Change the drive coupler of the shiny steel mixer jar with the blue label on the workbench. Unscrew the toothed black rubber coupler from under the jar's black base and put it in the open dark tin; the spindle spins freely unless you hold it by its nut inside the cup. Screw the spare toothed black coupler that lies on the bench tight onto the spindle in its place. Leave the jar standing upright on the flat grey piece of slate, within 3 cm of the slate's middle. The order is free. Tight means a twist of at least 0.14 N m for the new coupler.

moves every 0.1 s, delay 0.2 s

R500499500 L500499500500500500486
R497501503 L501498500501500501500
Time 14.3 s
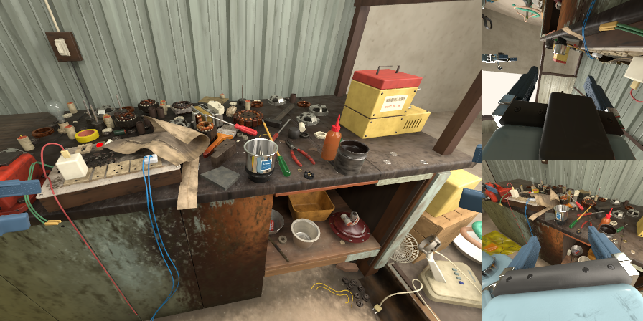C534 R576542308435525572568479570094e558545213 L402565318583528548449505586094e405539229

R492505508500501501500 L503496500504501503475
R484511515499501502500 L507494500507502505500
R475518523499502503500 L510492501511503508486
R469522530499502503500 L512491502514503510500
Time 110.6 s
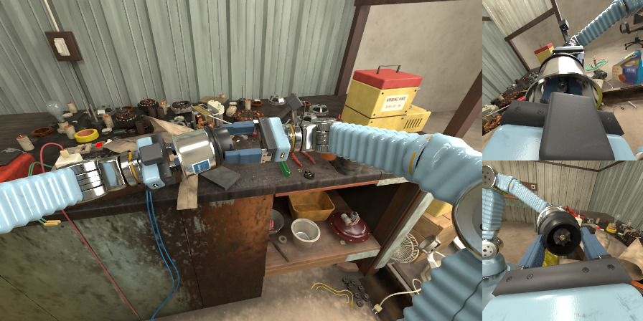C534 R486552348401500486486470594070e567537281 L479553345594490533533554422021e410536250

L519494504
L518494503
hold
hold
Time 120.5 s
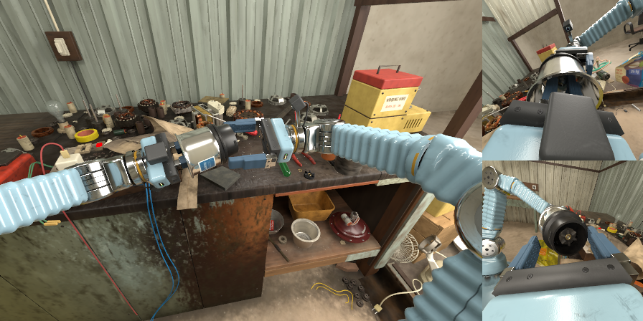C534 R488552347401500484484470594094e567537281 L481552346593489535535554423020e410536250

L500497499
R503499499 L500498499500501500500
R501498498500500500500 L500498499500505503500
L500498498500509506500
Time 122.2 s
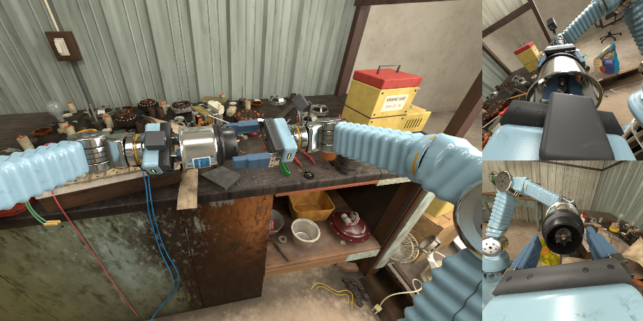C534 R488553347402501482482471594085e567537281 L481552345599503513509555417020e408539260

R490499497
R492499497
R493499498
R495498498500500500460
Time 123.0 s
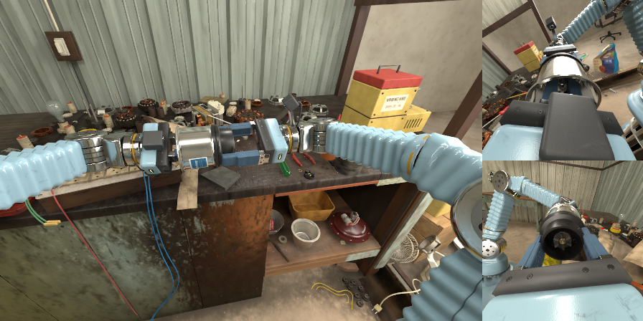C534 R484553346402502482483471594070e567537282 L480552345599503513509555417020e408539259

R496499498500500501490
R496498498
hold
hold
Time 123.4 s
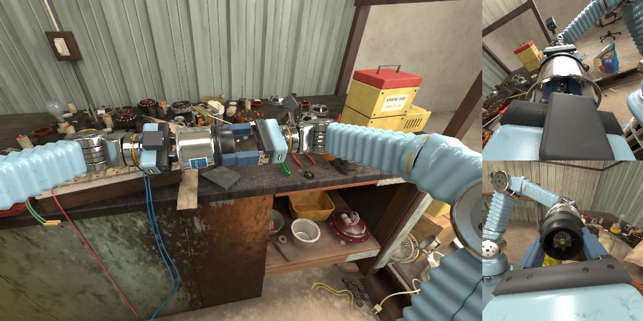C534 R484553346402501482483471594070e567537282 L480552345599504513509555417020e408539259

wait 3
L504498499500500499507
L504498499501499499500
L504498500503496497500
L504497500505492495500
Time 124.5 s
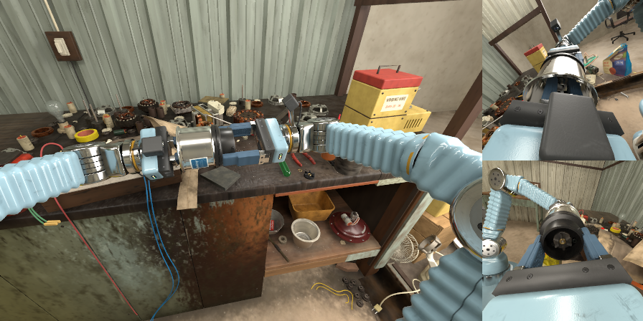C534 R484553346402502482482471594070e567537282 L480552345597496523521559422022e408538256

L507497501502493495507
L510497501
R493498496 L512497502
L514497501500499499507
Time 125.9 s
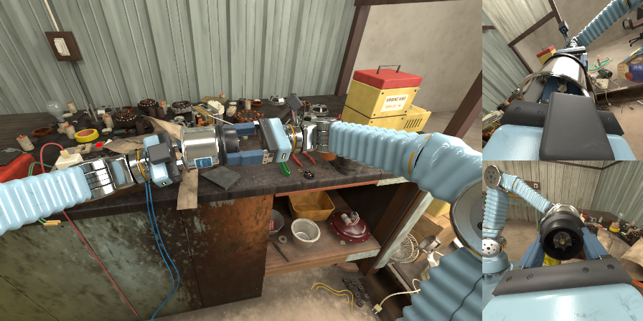C534 R486553347402502482483471594070e567537282 L482552346594489533533560427020e410537252

L517497499499508505500
L517497499499508506500
R485498493 L516498498500508505500
L516498499500506504500
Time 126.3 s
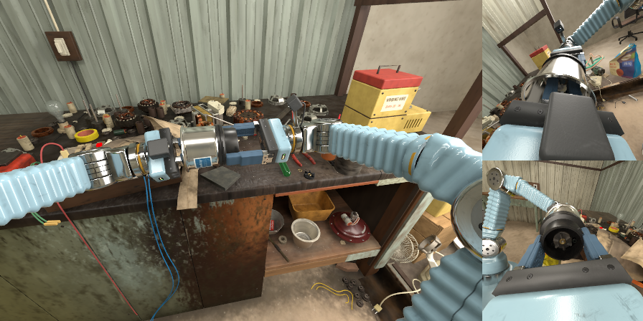C534 R486553347401501483484470594070e567537282 L482552346597496523521561423020e408538257

hold
L516498498500501501500
hold
hold
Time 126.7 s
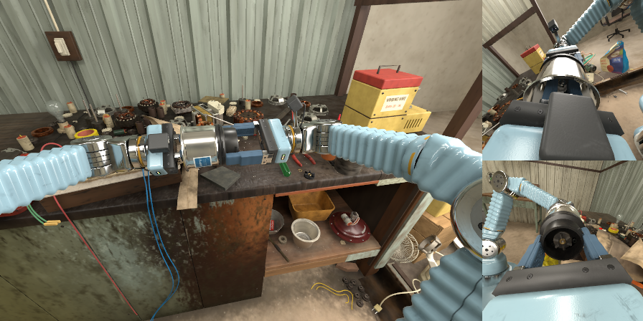C534 R486553347401500483484470594070e567537282 L483552346598500517514561422020e408538259

hold
L515497499498500499500
L515497499495499498500
L515497499492499497500
L515497499489499497500
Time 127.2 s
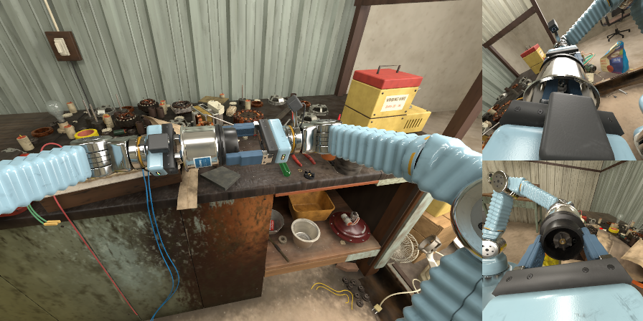C534 R486553347401500483484471594070e567537282 L483552346598500518514560421020e408538258

L515497500488499497500
L516497500488499498500
L515496500489500498500
L515496500490500497500
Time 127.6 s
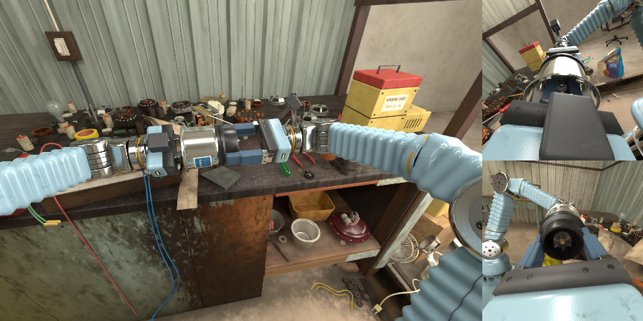C534 R486553347402500482483473595070e567537282 L483552346598499518516550415021e408538258

L515497499490499497500
L515497499489499497500
hold
hold
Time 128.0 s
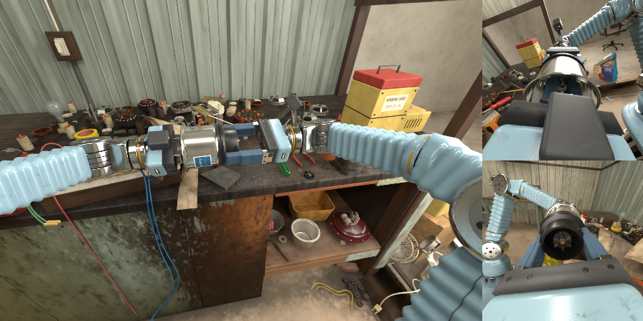C534 R486553347402500482482475595070e567537282 L483552346598500518517542411021e408538258

hold
L515497499499500499500
L515497499502500500500
R487498494 L512497499502500500500
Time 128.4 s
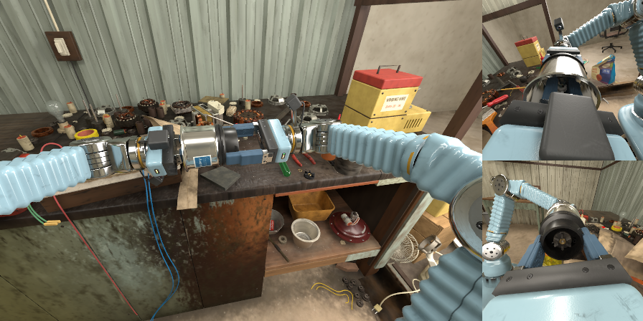C534 R486553347402500482483475595070e567537282 L483552346598500519517540410021e408538258

R488498494 L508497498
R490498495 L505497498499500500500
R492499496502500499524 L503498498
R495499497 L502498498499501500500
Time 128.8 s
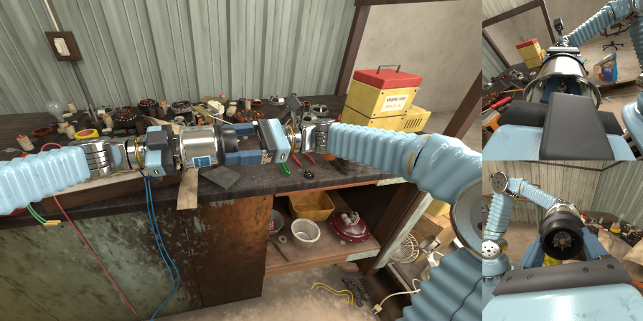C534 R485552347402500482483472594070e567537282 L482552346598500518517544412020e408538258

L500498497
R498498498
R500498499 L501499497
R506499500
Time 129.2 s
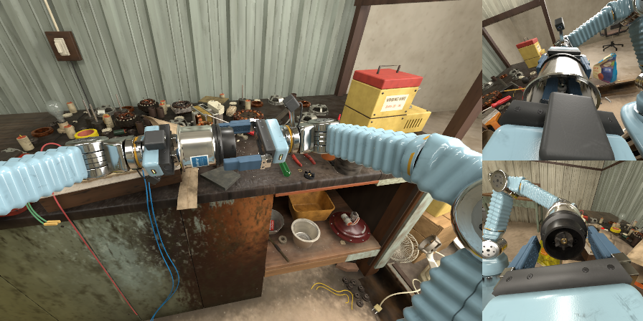C534 R485553346402501482483471594094e567537281 L481552345598500518517543411020e408538257

R513499502 L500498499497500499500
R520498503 L500498499483500497500
R523498503500499501460 L500498499468500494500
R517498501500498504460 L500498499459500492500
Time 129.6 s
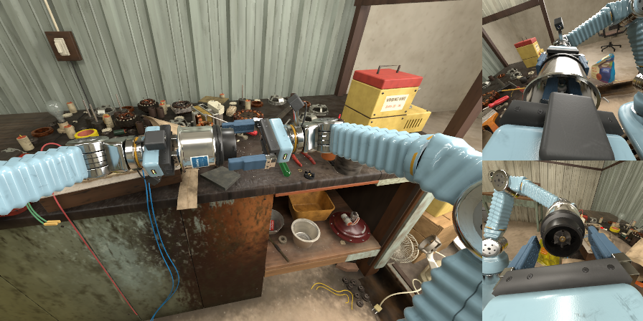C534 R488553347402501482483471594094e567537281 L481552345598500517516539409020e408538258

R507497500499497508460 L500498499458500492500
R502496499498496512460 L500498499458500492500
R502496499497495516460 L500498499458500492500
R503495498497495517468 L500498499458500492500
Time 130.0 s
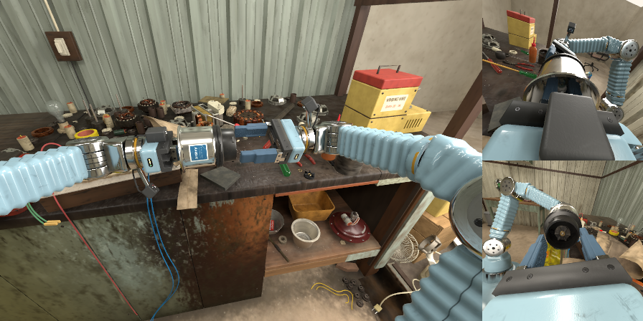C534 R494552348402494480482470594057e568538283 L481552345598500518517482403020e408538258

R504495499497495517500 L500498499458500492500
R505495499497495517500 L500498499458500492500
R504496499497494517500 L500498499458500492500
R503496499497495514500 L500498499459500492500
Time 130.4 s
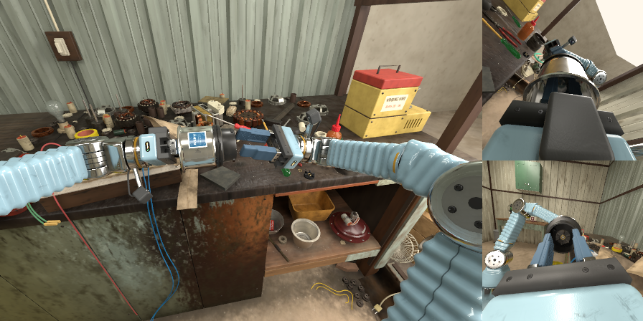C534 R495551348410467473483470594024e568541291 L481552345598500518511423438020e409538257

R503497499498496511500 L500498499461500492500
R502498498499498506500 L500498499475500495500
hold
R500498499
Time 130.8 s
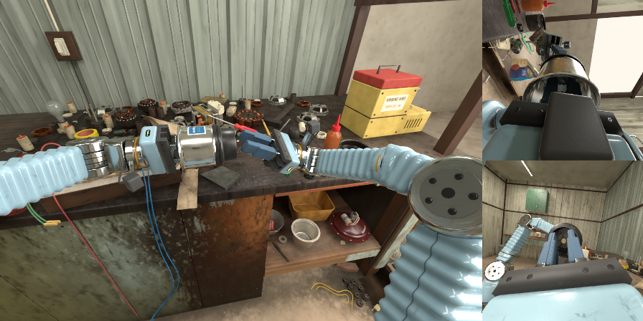C534 R497550347417453469482470594022e567543296 L481552345598500518503402482020e409538257

hold
hold
R495497497500501499500
R490496495501501497500
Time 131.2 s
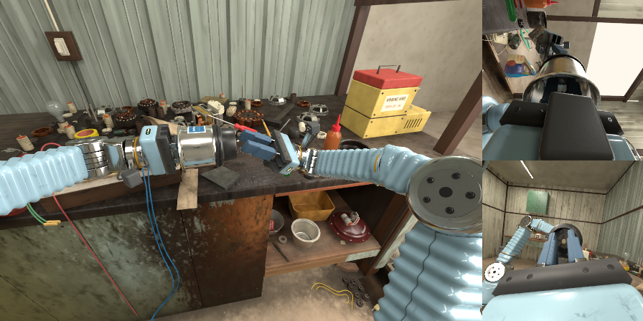C534 R497550347418452469482470594022e567543297 L481552345598500518503401485020e409538257

R488496494
R490497496
R492498498
R493499498
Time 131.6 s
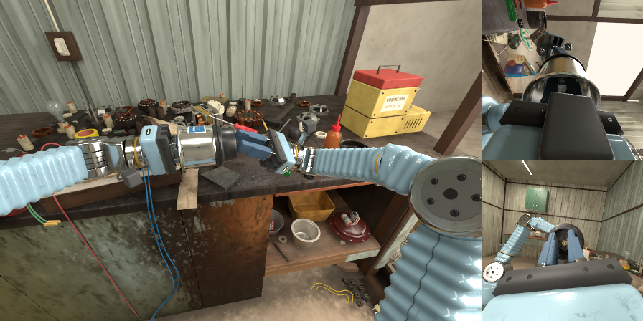C534 R493549346416454470482470594022e567542295 L481552345598500518503401485020e409538257

R494499498 L502498499
R494499497 L505498499
R492498497 L508497500
R491498496500500499500 L510497500
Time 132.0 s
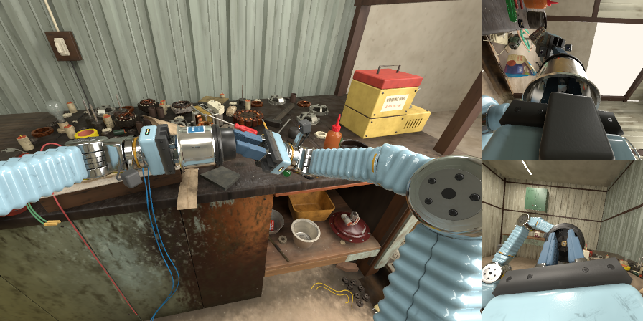C534 R491549346416454470483470594022e566542296 L481552345598500518503401485020e409538257

R489498495 L512498500
R487498494 L515498499
R485498494 L517497500
R483498494 L518497500500500500500
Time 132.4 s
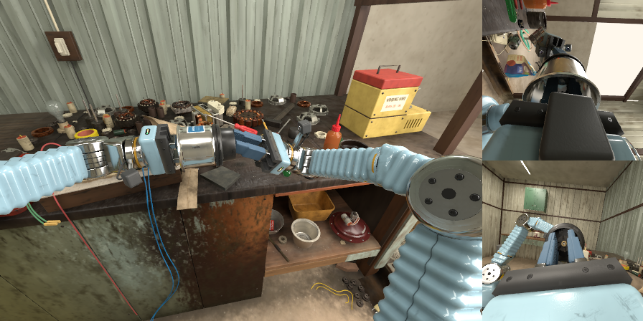C534 R491549346416454471484470594022e566542296 L481552346598500518503401485020e409538258

L519497499
hold
R484497492
hold
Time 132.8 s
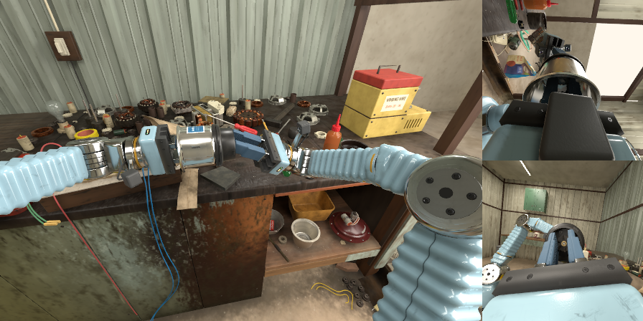C535 R490549347417453471484470594022e566542296 L481552346598500518502401485020e409538258

hold
L519496498492500499500
L520496496485501497500
L520497496481501496500
L519497497482501497500
L519497497487501498500
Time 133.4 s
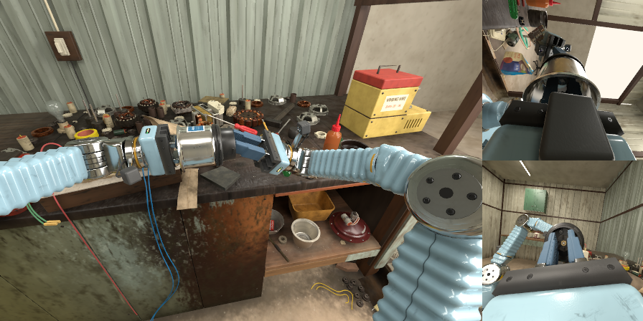C535 R490549347417453471484471594022e566542296 L481552346598499519500400495020e409538257

hold
L519497498496502499500
hold
hold
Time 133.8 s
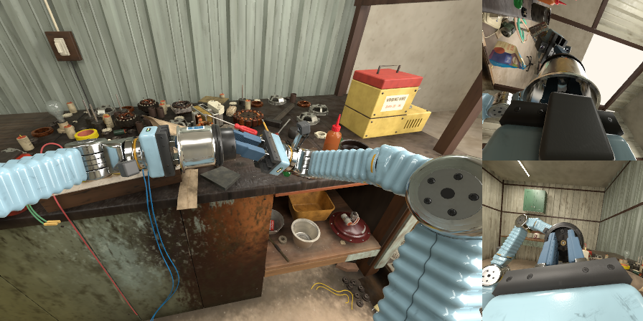C534 R490549347416453472484472595022e566542296 L481552345598500520498401510021e409537256

hold
L519496498490502498500
L519496498483502497500
L519496498478502496500
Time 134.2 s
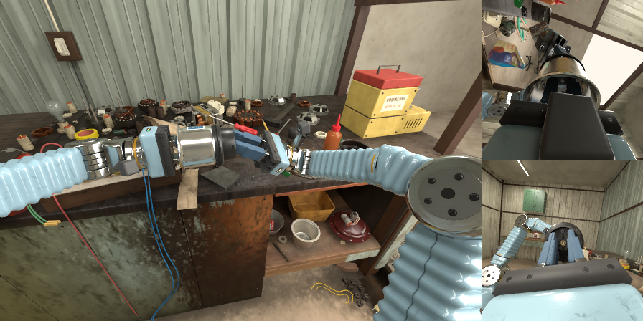C534 R490549347416453472484472595022e566542296 L481552346598500520497401510021e409537257

L519496498478502496500
L519496498478502495500
L519496498479501495500
L519496498479501496500
